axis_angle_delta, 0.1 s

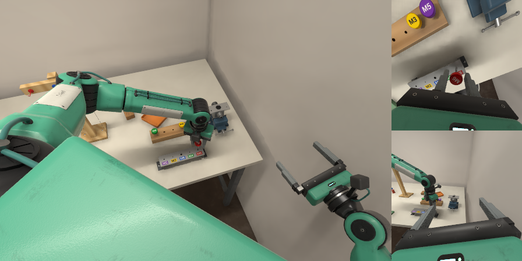R 505 -70 340, 60 78 -16, 79 -57 23, 110. L 539 270 94, 0 0 -100, 21 -98 0, 39. Camera 118 37 853, 51 29 -81, 50 -86 0

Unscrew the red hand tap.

right position: 0.0 0.0 0.0; rotation: 0.40 -0.90 0.15 0.1
left position: 0.1 -0.1 0.1; rotation: 0.01 -0.01 -1.00 25.5; gripper: 3.5
